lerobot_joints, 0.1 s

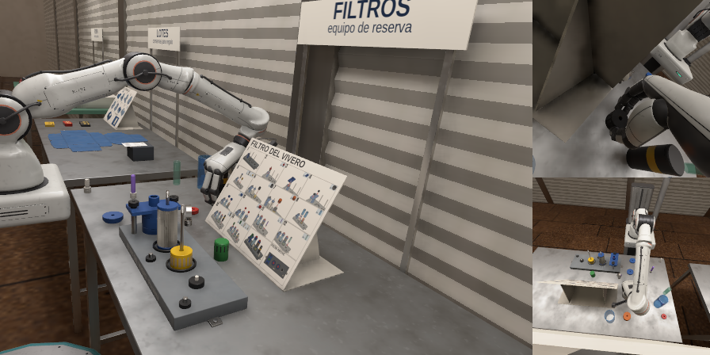R joints 2 63 53 -51 125 126, 652 -63 38, 0 0 -100, -98 -18 0, 40, tips 22 36 176, 34 97 178, 9 97 178, -14 57 87, -30 56 78. Torso joints 587. Base. Camera 83 -1154 507, 53 79 -29, 84 -53 9
{"j1.pos": 1.6, "j2.pos": 62.6, "j3.pos": 53.5, "j4.pos": -50.6, "j5.pos": 124.7, "j6.pos": 125.6, "grip.pos": 29, "thumb_x.pos": 21.7, "thumb_y.pos": 35.8, "thumb_z.pos": 176.1, "index_x.pos": 33.8, "index_y.pos": 97.2, "index_z.pos": 177.9, "middle_x.pos": 9.2, "middle_y.pos": 97.3, "middle_z.pos": 177.6, "ring_x.pos": -13.6, "ring_y.pos": 56.7, "ring_z.pos": 87.2, "little_x.pos": -29.5, "little_y.pos": 56.4, "little_z.pos": 78.2, "t1.pos": 587.5, "forward.pos": 0.0, "left.pos": 0.0, "turn_left.pos": 0.0}

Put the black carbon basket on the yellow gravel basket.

{"j1.pos": 1.6, "j2.pos": 62.6, "j3.pos": 53.5, "j4.pos": -50.6, "j5.pos": 124.7, "j6.pos": 125.6, "grip.pos": 19, "thumb_x.pos": 23.1, "thumb_y.pos": 52.9, "thumb_z.pos": 171.7, "index_x.pos": 32.6, "index_y.pos": 88.5, "index_z.pos": 176.0, "middle_x.pos": 8.9, "middle_y.pos": 89.3, "middle_z.pos": 174.6, "ring_x.pos": -13.6, "ring_y.pos": 57.8, "ring_z.pos": 83.2, "little_x.pos": -29.5, "little_y.pos": 57.4, "little_z.pos": 75.2, "t1.pos": 587.5, "forward.pos": 0.0, "left.pos": 0.1, "turn_left.pos": 0.0}
